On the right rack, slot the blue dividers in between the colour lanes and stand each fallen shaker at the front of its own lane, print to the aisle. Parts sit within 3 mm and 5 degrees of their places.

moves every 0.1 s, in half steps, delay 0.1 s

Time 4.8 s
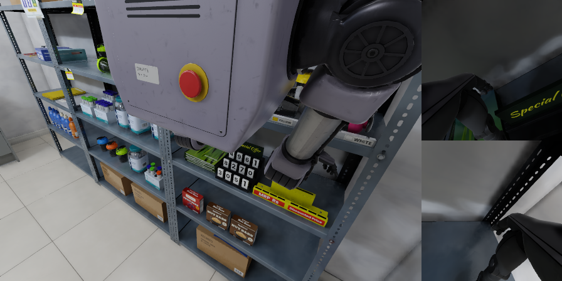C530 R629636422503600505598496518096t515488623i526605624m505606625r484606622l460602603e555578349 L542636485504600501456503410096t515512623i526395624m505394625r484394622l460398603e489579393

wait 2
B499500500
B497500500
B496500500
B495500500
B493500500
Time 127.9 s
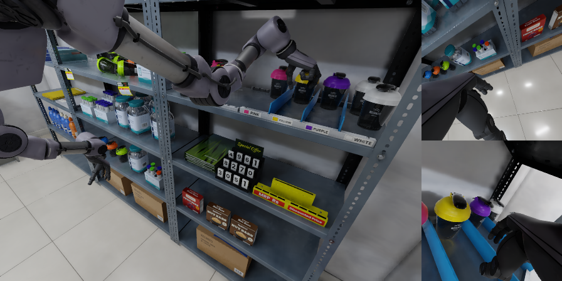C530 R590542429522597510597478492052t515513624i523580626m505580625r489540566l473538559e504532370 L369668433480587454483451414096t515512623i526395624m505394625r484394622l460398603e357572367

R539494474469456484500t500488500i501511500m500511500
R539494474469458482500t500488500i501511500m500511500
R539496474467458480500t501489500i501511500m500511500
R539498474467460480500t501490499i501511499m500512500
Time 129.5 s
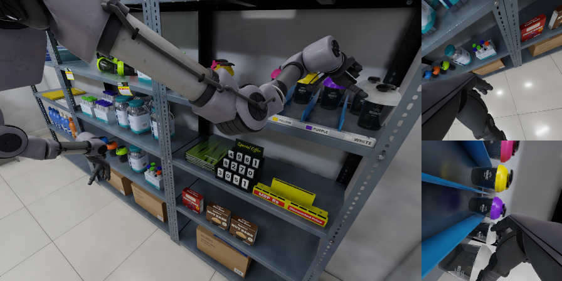C530 R625538405586548482523496597096t515488623i526604625m505606626r489540566l473538560e519536341 L369668432480587454483451414096t515512623i526395624m505394625r484394622l460398603e357572367

R506500496494496494500
R502500498
hold
hold
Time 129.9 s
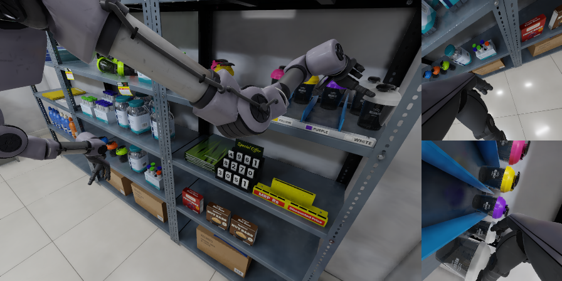C530 R626538404589542483518500598096t515488623i526604625m505606626r489540566l473538560e520536339 L369668432480587454483451414096t515512623i526395624m505394625r484394622l460398603e357572367

hold
Rr500500501
Rr500498513l501498505
Rr500511539l500500526
Rr497547554l496525546
Rr495564541l489555541
Rr496548518l488559519
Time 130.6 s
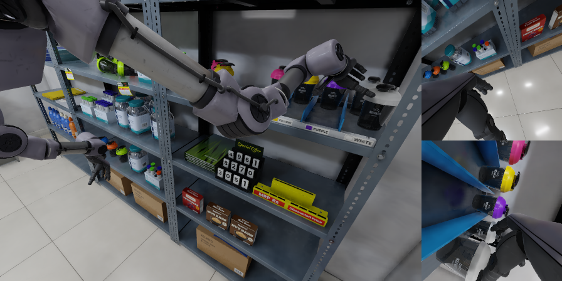C530 R626538404589542483518500598096t515488623i526604625m505606626r489550606l473538587e520536339 L369668432480587454483451414096t515512623i526395624m505394625r484394622l460398603e357572367

Rr498522500
Rr499511498l497515495
Rl498508496
R506504500
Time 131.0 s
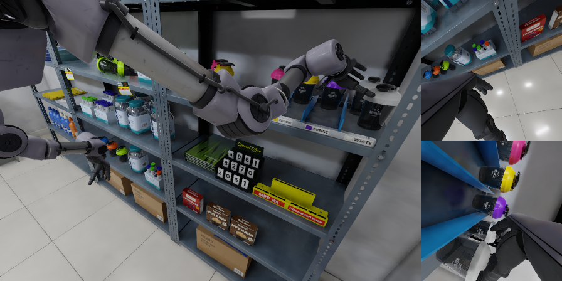C530 R626538404589542483518500598096t515488623i526604625m505606626r484600623l461597606e520536339 L369668432480587454483451414096t515512623i526395624m505394625r484394622l460398603e357572367

R512510497
R524518495
R534526494
R538528494
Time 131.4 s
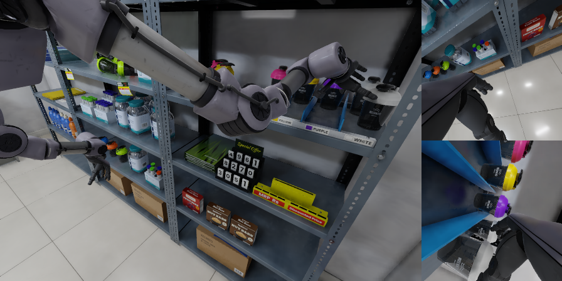C530 R628540403589542483518500598096t515488623i526604625m505606626r484606622l460602603e520535340 L369668432480587454483451414096t515512623i526395624m505394625r484394622l460398603e357572367

R540530494
R538528492
R532524494500502498500
R524518497
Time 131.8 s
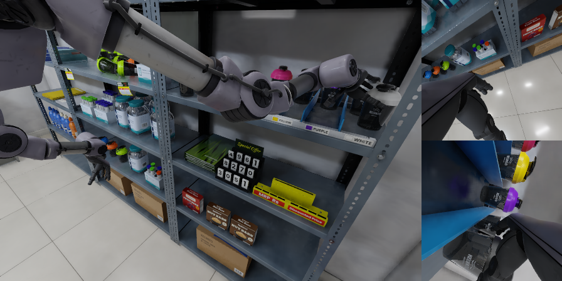C530 R637546402589542483519500598096t515488623i526604625m505606626r484606622l460602603e522530346 L369668432480587454483451414096t515512623i526395624m505394625r484394622l460398603e357572367

R516512499500500500500
R508504498
hold
hold
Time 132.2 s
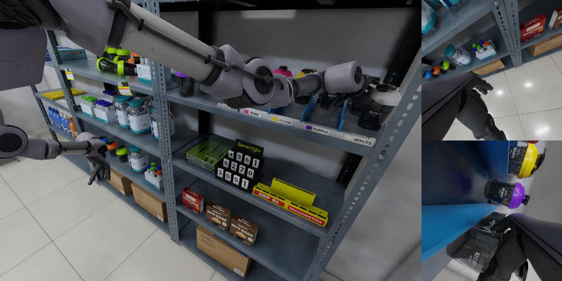C530 R642549401589542483519500598096t515488623i526604625m505606626r484606622l460602603e523525351 L369668432480587454483451414096t515512623i526395624m505394625r484394622l460398603e357572367

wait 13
Rt500505501i500499500l500499500
Rt500509502i500496501m500496500r500496500l501497502
Rt500509501i499493500m500493500r501493500l501495503
Rt500507500i499493499m500490499r501490500l501495502
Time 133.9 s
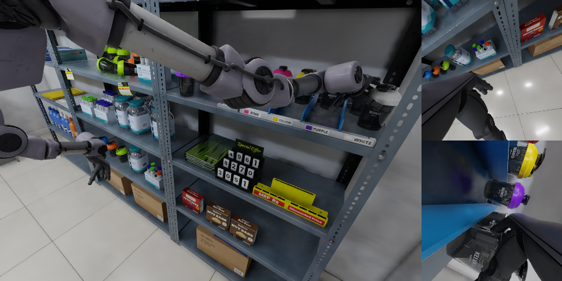C530 R642549401589542483519500598095t515492624i525600626m505605626r484605622l461599605e523525351 L369668432480587454483451414096t515512623i526395624m505394625r484394622l460398603e357572367

Rt500504500m500489500r501490500
Rt500504500i500500499m500495500r500495500l501496502
Rt500501500i500499500m500496500r500502500
Rt500511501i500496500m500499500r500498500l501497501
